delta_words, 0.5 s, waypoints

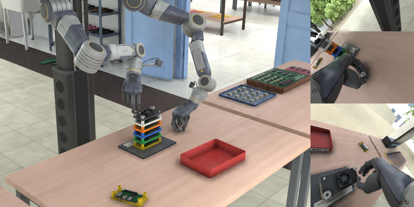R -67 710 1737, 0 100 0, -4 0 -100, 22, tips 15 28 124, 24 65 125, 6 65 125, -10 40 66, -21 39 59. L 124 872 1905, 0 100 0, 94 0 33, 9, tips 14 -34 124, 24 -57 125, 6 -58 125, -10 -43 56, -22 -42 51. Base. Camera 1686, 0 37 93, 100 -1 0

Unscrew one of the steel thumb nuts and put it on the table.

R right 1 near 2 close 1t500500500i500500499m500500500r500500500l501500500 L down 1 tipaway 0 close 9t501489497i498505498m500506497r500500500l500500500 B500500500
